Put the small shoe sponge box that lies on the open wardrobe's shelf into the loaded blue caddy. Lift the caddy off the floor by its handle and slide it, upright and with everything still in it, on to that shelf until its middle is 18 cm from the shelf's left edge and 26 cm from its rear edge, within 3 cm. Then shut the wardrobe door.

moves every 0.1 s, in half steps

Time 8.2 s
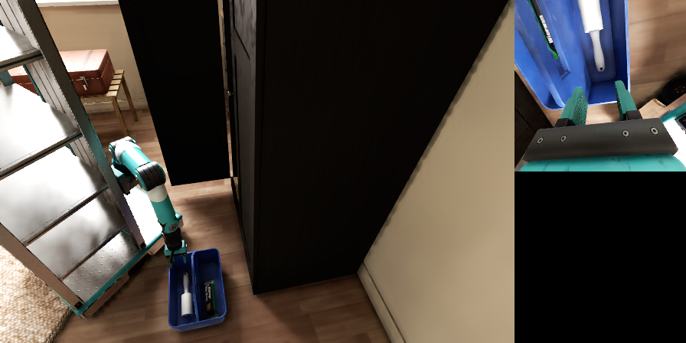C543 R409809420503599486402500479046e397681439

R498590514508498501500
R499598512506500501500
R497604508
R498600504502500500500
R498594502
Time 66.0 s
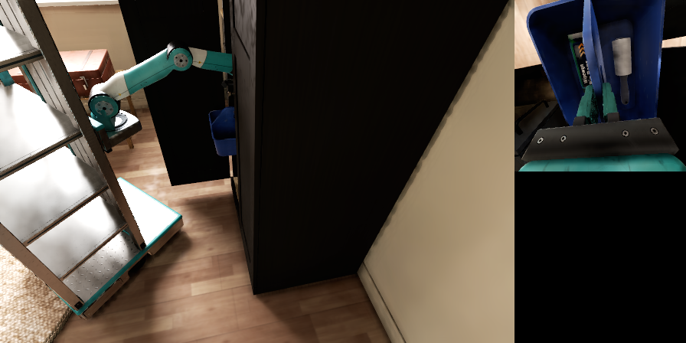C543 R481675549474596495479499598012e418602529

hold
hold
hold
hold
R488498499
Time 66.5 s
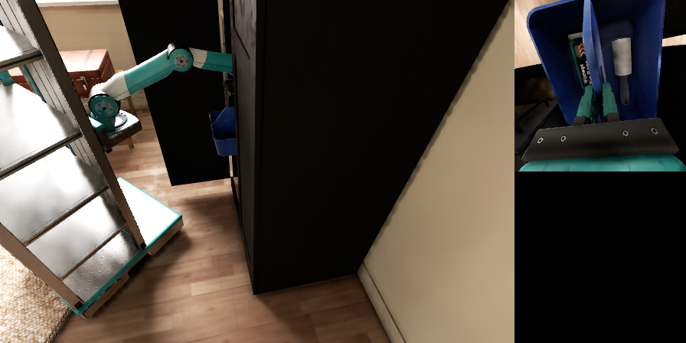C543 R481675549474597495479499598012e418602529

R486500496
R488498497498500498500
hold
hold
hold
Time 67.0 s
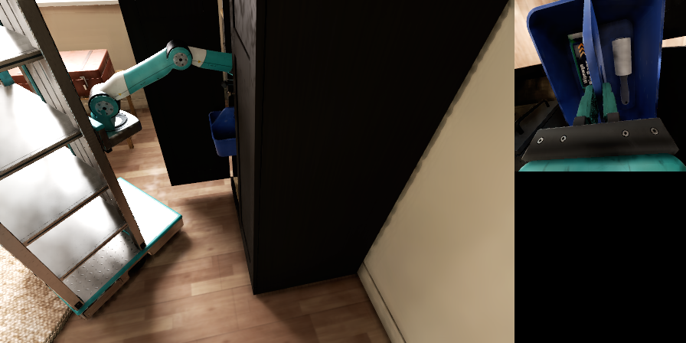C543 R480675549475597495479500598012e418601530

R498502498500500500505
R502510502
R514520504502500496500
R525520507503500488500
R537516510505500478500
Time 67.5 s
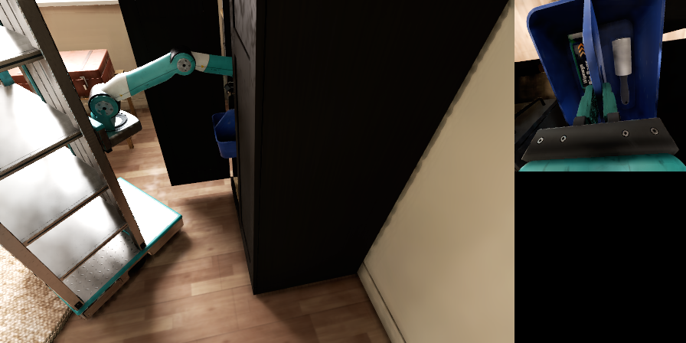C543 R484678550476597496478499598012e420607530

R545506513505500470500
R551504514508500465500
R555500512509500459500
R555498512509500459500
R557498515509500457500
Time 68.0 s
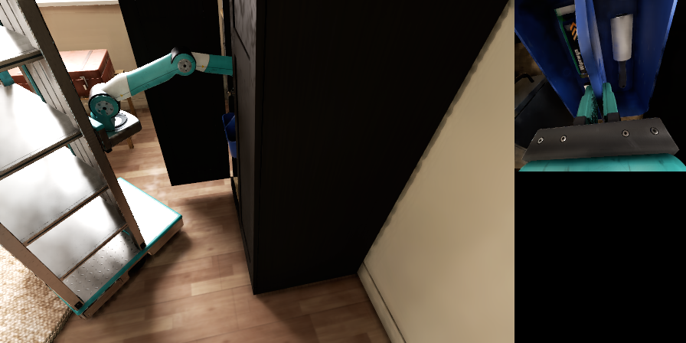C543 R499680553505600501479500598011e420608532

R557498515509500457500
R559500515512500451500
R559502515512502453500
R557504513507502455500
R555502514509500457500
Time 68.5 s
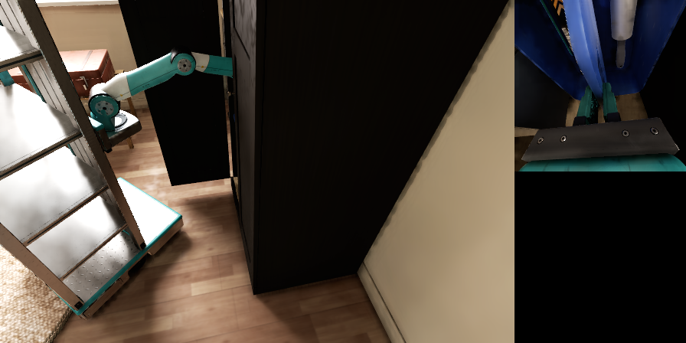C543 R515679557539592508479500598012e420608532

R555502514509500459500
R557508515509500459500
R553502512509500459500
R549506512509502461500
R545500509508502465500
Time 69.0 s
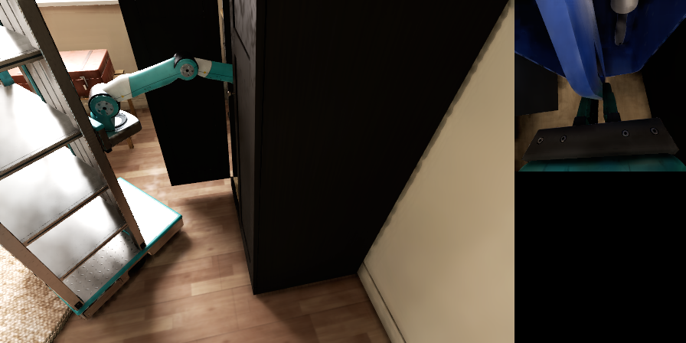C543 R529678560565575514478500598011e422614533

R531502508507500473500
R520506504504500480532
R506508503
hold
hold
